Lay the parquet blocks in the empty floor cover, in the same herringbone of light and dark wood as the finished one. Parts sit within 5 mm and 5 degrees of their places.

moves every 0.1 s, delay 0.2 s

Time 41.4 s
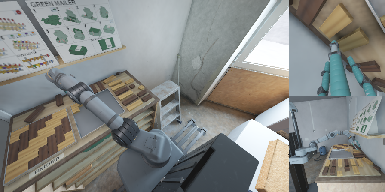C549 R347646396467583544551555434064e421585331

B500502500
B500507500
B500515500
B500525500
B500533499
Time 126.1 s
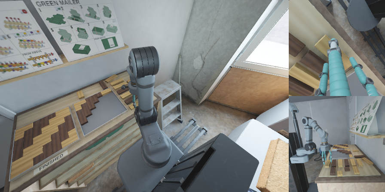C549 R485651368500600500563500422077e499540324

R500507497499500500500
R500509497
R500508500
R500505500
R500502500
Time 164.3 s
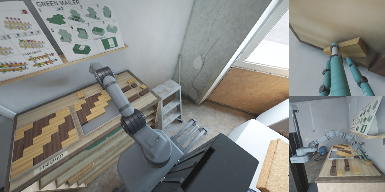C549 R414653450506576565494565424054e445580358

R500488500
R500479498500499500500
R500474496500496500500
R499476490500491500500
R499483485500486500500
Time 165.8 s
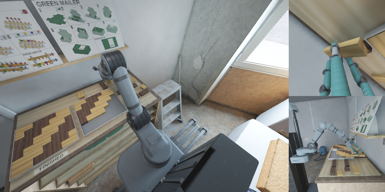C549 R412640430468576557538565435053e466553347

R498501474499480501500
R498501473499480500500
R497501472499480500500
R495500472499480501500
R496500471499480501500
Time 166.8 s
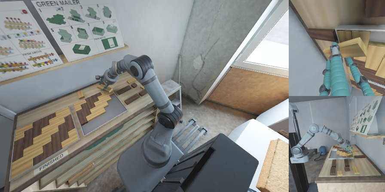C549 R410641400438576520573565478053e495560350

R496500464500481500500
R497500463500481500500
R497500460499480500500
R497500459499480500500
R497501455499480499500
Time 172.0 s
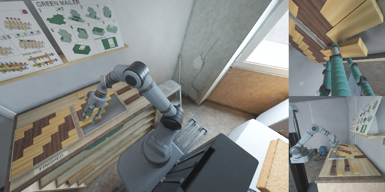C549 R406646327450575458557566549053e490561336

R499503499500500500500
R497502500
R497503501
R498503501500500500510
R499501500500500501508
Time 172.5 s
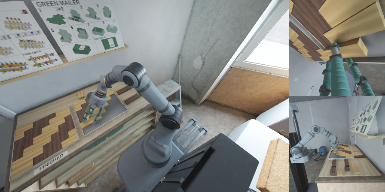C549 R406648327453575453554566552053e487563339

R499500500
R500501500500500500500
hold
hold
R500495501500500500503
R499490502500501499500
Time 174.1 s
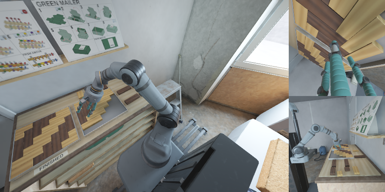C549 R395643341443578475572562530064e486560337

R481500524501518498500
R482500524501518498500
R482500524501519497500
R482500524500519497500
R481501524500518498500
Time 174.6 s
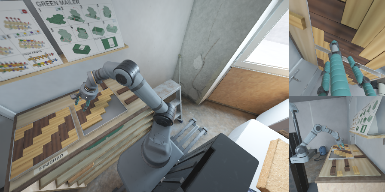C549 R386642354442581495581558505064e479560337

R481501525500518498500
R482501525500519497500
R481500525500519497500
R481501525500519497500
R482501525500519497500
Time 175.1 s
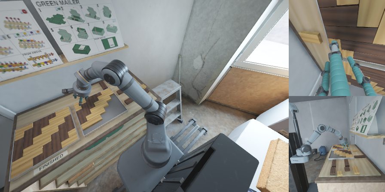C549 R375643367448584513581554477064e466560338

R482501525500519498500
R482501525499519498500
R482501525499519498500
R482502525499518498500
R484505523499516498500
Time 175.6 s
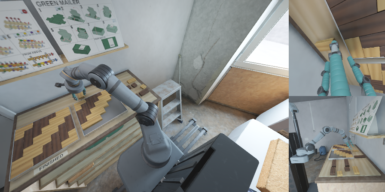C549 R366643379458587527572550452064e449567339

R486508519499514498500
R490511513500510499500
R494512508501506500500
R498507505501503500500
hold
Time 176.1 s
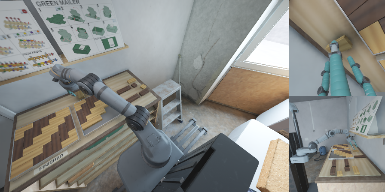C549 R357645390471589534557545432064e432579340

R499500500
hold
R500501500
R500504500499500500500
R501508501
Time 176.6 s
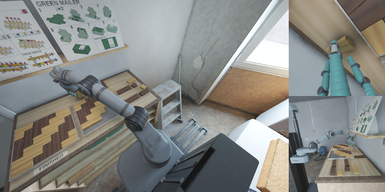C549 R356648392472589536555545430064e430582340

R500512501
R500513500
R500509499
R501504500
hold
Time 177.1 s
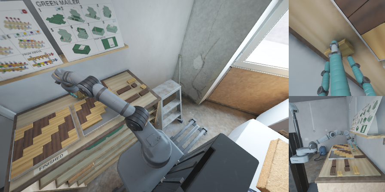C549 R356652392472589535555545429064e430583341

hold
R499500500500500500486
hold
hold
hold
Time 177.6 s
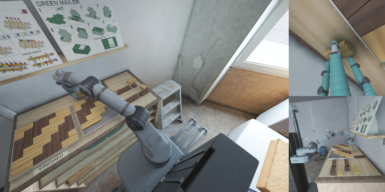C549 R356653392472589535555545429062e430583341

R500499500500500500489
R500494500
R501488500
R502479498
R503473496500498500500
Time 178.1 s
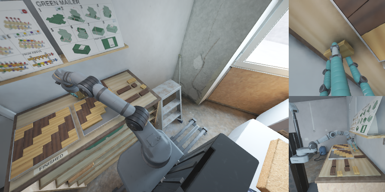C549 R356652392472589535555545429052e430583341

R509475487500492500500
R516482477500486500500e531471498
R522490471500483500500
R524496468499481500500
R524500466499480499500
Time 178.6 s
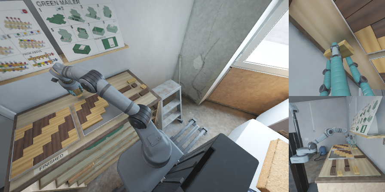C549 R361641385467589532564546438052e438573339

R524501466499480499500
R524501466499481499500
R523500467499481499500
R523500467499480499500
R523501467499480500500
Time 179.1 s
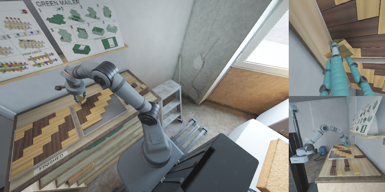C549 R374640367458589519582546464052e458561336

R523501467499480500500
R522500468499480499500
R522500468499480499500
R522501467500480499500
R522501467500480500500
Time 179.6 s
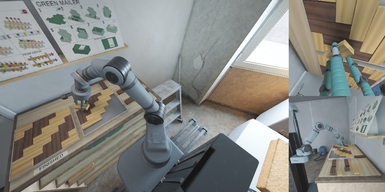C549 R387640350455589502589545496052e472554333

R522500467499480500500
R522500467499480499500
R522501467499480499500
R521501467499480499500
R521501468500481500500
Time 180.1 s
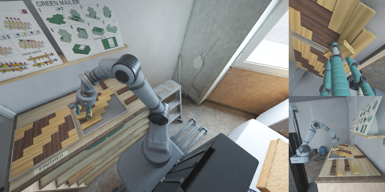C549 R399640333457589486585545528052e482550330

R519504471500483500500
R516507475500485499500
R511511482499489499500
R507512489499493499500
R504508496
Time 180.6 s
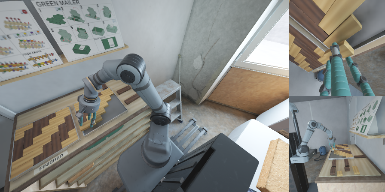C549 R409643318463589474572545553052e487549327

R501502499500499500500
hold
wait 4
R499499500
hold
R500500500
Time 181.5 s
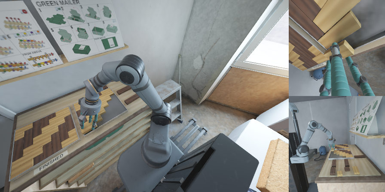C549 R411645316465589472570545556052e487549327

hold
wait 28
R502501501496500497500
R503503501492499493500
R501506502491499493500e486512512
R499507502494500496500
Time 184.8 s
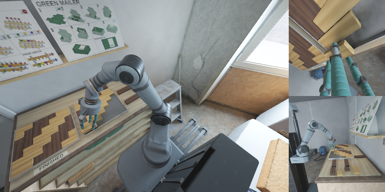C549 R411645316465589471570545555052e486550328

R499504502
R498502503
R498502502501500500500
R500503501502500501500
R501503499505500504500
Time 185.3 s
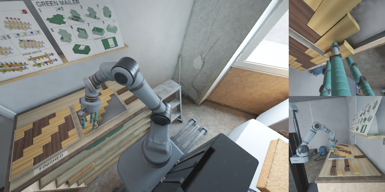C549 R410648317472588462573545551052e480554332

R501503497506500505500
R500502497506500505500
R499502497505500504510
R500501498502500502509
hold
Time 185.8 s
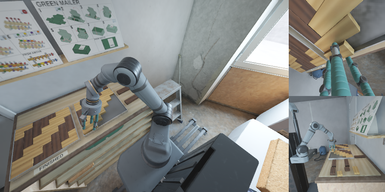C549 R410649316467589469570545555052e484552328

hold
hold
hold
hold
R501495501
R502490503501500500503
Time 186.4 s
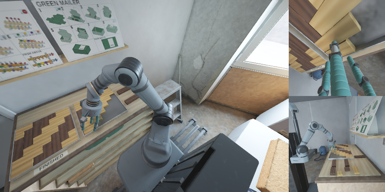C549 R411650316465589471570546555061e485552328

R506486511
R511487520501499499500
R517491531501498498500
R522496538502498497500
R526499544502499497500
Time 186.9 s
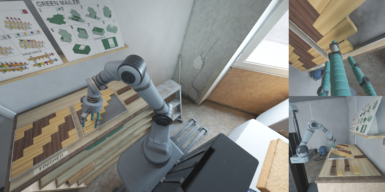C549 R413645320466589472569545556064e488550329

R527500547502498498500
R528501549502498498500
R528501549502498497500
R528501549503498497500
R528501549503498497500
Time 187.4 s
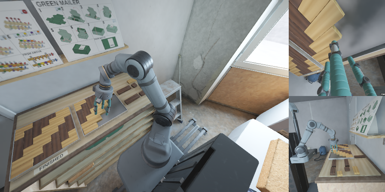C549 R424643341469591473569541560064e494550337

R528501549503498497500
R528502549503498497500
R527502548503499497500
R527501548503499497500
R528501548502498497500
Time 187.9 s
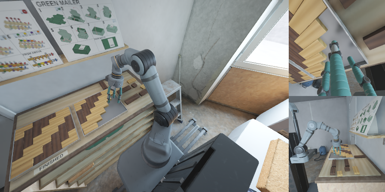C549 R441644370475594476568535564064e498553349

R528501549503498497500
R528501549503498497500e505518526
R528501548503498497500
R528502549503499498500
R526503548503498498500
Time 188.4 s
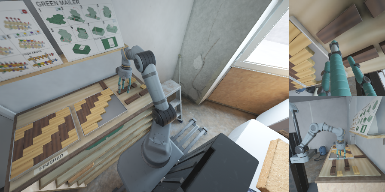C549 R454644394480596479567529568064e500561362

R524505542503498498500
R520508535502499498500
R514510524502499498500
R507511515
R503507507
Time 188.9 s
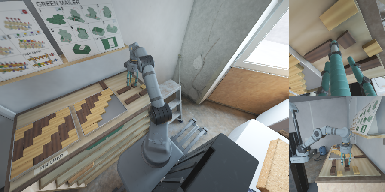C549 R468646418484597482566525571064e500573378

hold
hold
hold
R498504499
R498508498
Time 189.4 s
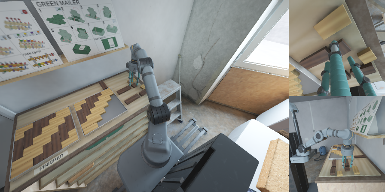C549 R470649424485597483566523572064e500577380

R498510498
R499509499500501500500
R500507500
hold
R500501500
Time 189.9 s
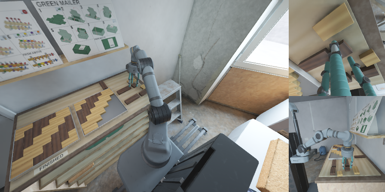C549 R470653423485597483566523572064e500577380

R500501500500500500486
hold
R500500500
hold
hold
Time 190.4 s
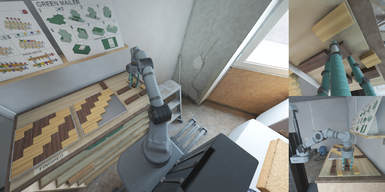C549 R470654423485597483566523571060e500577380

hold
R500499500500500500489
R500494500
R500488499
R499481498
R497476495
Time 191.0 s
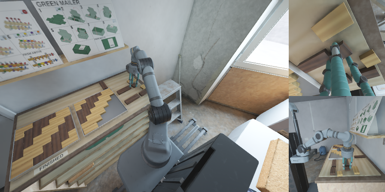C549 R470653423485597483566523571053e500577380

R491477483
R484482469500501500500
R479489459500502500500e502473469
R477495454499502500500
R476499452499502500500
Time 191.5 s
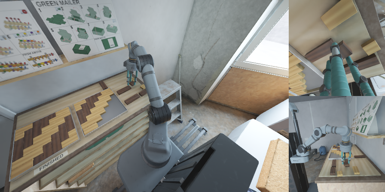C549 R466643416485597484567522571052e499568373

R474500452499502501500
R474500452499502501500
R475499453499502500500
R475499453499502500500
R475500453499502500500
